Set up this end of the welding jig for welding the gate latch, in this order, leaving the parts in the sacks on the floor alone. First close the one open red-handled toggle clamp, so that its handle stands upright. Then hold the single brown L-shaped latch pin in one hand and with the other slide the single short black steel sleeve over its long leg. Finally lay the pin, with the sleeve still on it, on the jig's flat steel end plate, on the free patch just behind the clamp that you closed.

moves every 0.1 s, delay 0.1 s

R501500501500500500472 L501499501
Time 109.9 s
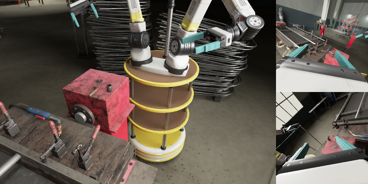C535 R427562516542544421411535471110e483509580 L549565425404521481481503598110e591511513

R502504494501501500500
R504510483502502500460
R506516470504504501460
R507522460505506501460 L500500501500500500460
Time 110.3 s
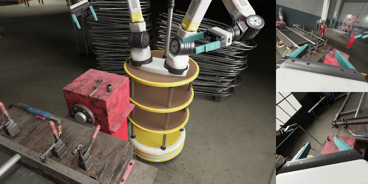C535 R429567506539548421409536477063e484509580 L549565425404521481481503598110e591511513

R508525455506507501472 L495505501501499499500
R509526453506507501500 L487512502502498496460
R509526454506507502500 L478520502504497493460
R509526455506507503500 L469528502506496491463
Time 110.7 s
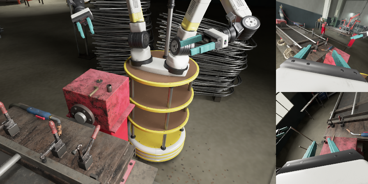C535 R432579485531555423407536489046e483509578 L542572425407529479478500597058e590510515

R510526455506507503500 L465533503506495489500
R511527455505507503500 L465534504506495488500
R512527455505508504500 L466534504506495488500
R513527455505508504500 L466535505505494488500
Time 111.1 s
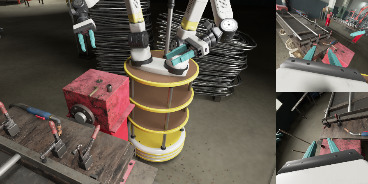C535 R437591465520563425405532501046e481509571 L526587427415546476470495595050e587509518

R513527456505507504500 L467535506505494488500
R513528456505507505500 L468536507505494488500
R514527456505507506500 L469537508504494487500
R515527457504508506500 L469536509504494487500
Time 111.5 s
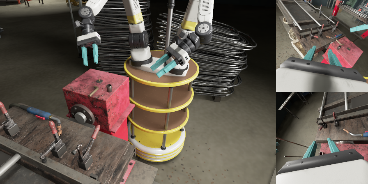C535 R442602448510569429404526511046e479509558 L514601429426561473462495592050e584509517

R515527457504508506500 L470536509504494487500
R515528457504507507500 L473537510503494487500
R516528457503507507500 L478531509502494489500
R518528459503508507500 L483522508501496492500
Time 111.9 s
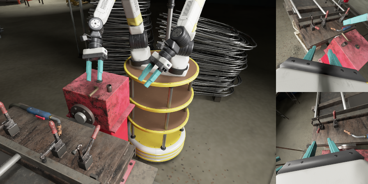C535 R449616427494574433404515524046e480512540 L501618433442576470453499588050e581510510

R518528460503508508500 L490513505501498495500
R519528459502508509500 L497505502500499498500
R516529460502507509500
R512531461502506508500
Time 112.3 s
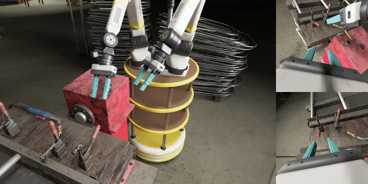C535 R455627411480576438406503534046e493519517 L499620434445577469452500588050e579510507

R506533464501505506500
R498536467500504504500
R492536471
R490534474
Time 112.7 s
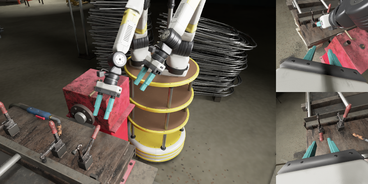C535 R455645395472575440408497539046e500533498 L499620434445577469452500588050e579510507

R491526481
R493516488 L500500502
R496507494
hold
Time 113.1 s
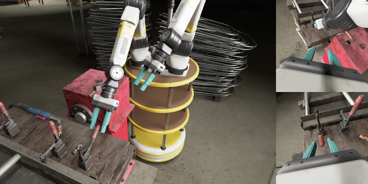C535 R452651390472575440408497539046e495540491 L499620434445577469452500588050e579510507

R499500501
R500499501500500500471
R500499501
hold
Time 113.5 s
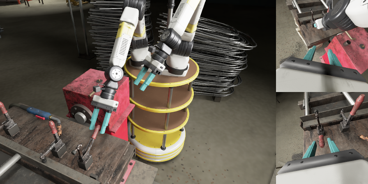C535 R452651389472575440408497539046e495540491 L499620434444577469452500588050e579510507

hold
hold
hold
hold
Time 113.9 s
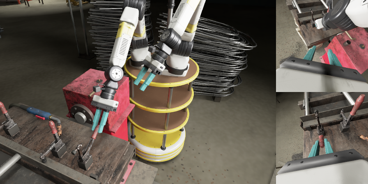C535 R452651390472575440408497539021e495540491 L499620434445577469452500588050e579510507

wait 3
R500499502 L500499502
hold
L501499502
hold
hold
R500497501
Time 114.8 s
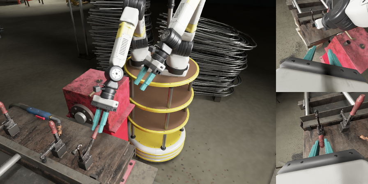C535 R452651390472575440408497539021e495540491 L499620434445577469452500588050e579510508

R498489496498500500500
R495480489497499501500
R493475482496499501500
R491476478495499501500
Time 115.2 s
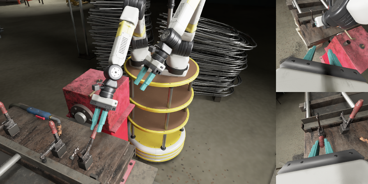C535 R450645385472573437408498538021e497540491 L499620434445577469452500588050e579510508

R490479475494499501500
R489483475495500501500
R491488478496500501500
R492492481496500501500
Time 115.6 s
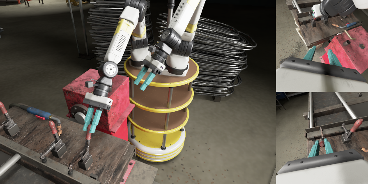C535 R446638374472568432407499537021e496543488 L499620434445577469452500588050e579510508

R493495484496500501500
R494497485
R494498485498500500500
R495499487498500500525
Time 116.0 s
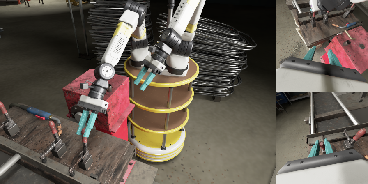C535 R443636368471566430407499537021e495548485 L499620434445577469452500588050e579510508

R498500494498500500500
hold
hold
L500499502
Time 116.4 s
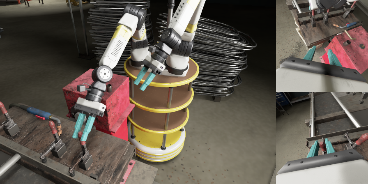C535 R442636365472564429407500537046e494549484 L499620434445577469452500588050e579510508

hold
hold
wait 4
R499499502
hold
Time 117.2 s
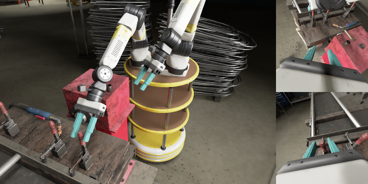C535 R442636365471564429407500537046e494549484 L499620434445577469452500588050e579510508

hold
hold
R503492510
R506484520
R506478531501500500500
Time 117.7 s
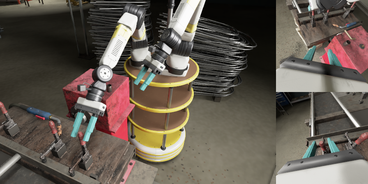C535 R442634368471564429407500537046e493544488 L499620434444577469452500588050e579510508

R503478539502500500490 L499500502
R495485545503501499500 L491501507500501500500
R486494548504501498500 L482502513500503500500
R480499548505501498500 L472504519500505500500
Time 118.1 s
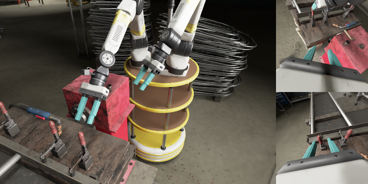C535 R441626387471567431408500538046e489530501 L495621437444577471454500589050e578510507

R479501548505502497500 L465505525500507500500
R480502549505502498500 L462506528500508500500
R480501549504502498500 L461506528500507500500
R480501549504502498500 L462505528500507500500
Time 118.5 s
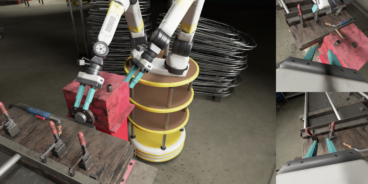C535 R434626405472571436408500540036e482523514 L482623446442578476462500593050e572512502

R481501549504501498500 L465505527499507501500
R482501548504501499500 L473504522500505501500
R483501545503501499500 L482502515500504500500
R487501537503501499500 L491500508
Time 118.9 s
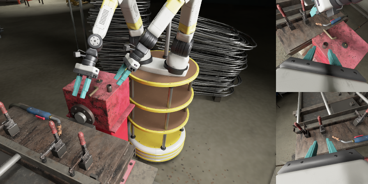C535 R426626426472575440409500542036e476517527 L468626457440578481470500595050e566513500

R491501527
R498501513 L501499500
hold
R501500501
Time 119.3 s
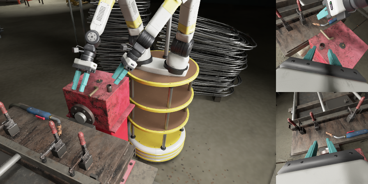C535 R423626435472576442410500543036e475516532 L467626458440578482472500596050e565513499

hold
hold
hold
R501499500
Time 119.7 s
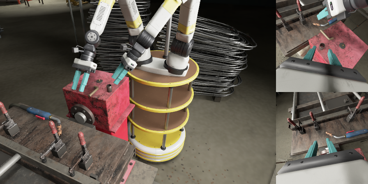C535 R423627435472576442410500543036e475516532 L467626458439578482472500596050e565513499

hold
R501500500
hold
hold
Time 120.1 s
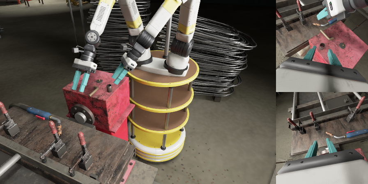C535 R423627435472576442410500543036e475516531 L467626458439578482471500596050e565513499

hold
L494509499500500501493
L487519497
R501499500 L483523495
L482522496
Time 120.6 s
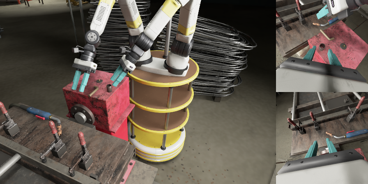C535 R423627435472576442410500543036e475516531 L463631456439577482471500596043e562518489

L487516497
L493510498
L497504500
hold
